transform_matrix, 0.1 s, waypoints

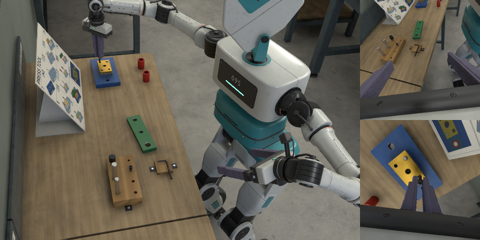R 360 -678 91, 0 0 -100, 46 -89 0, 11. L 361 278 280, 9 -82 -57, -100 -5 -8, 128. Base. Camera 1033 856 1220, -45 -59 -68, -83 56 6
right matrix: 0.889 0.457 -0.002 0.360 0.457 -0.889 -0.003 -0.678 -0.003 0.002 -1.000 0.091; gripper: 0.011
left matrix: -0.031 -0.996 0.087 0.361 -0.573 -0.053 -0.818 0.278 0.819 -0.075 -0.569 0.280; gripper: 0.128
base: 0.000 0.000 0.000

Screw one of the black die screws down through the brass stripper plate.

right matrix: 0.889 0.457 -0.001 0.360 0.457 -0.889 -0.002 -0.677 -0.002 0.002 -1.000 0.086; gripper: 0.000
left matrix: -0.031 -0.996 0.086 0.362 -0.573 -0.053 -0.818 0.277 0.819 -0.075 -0.569 0.281
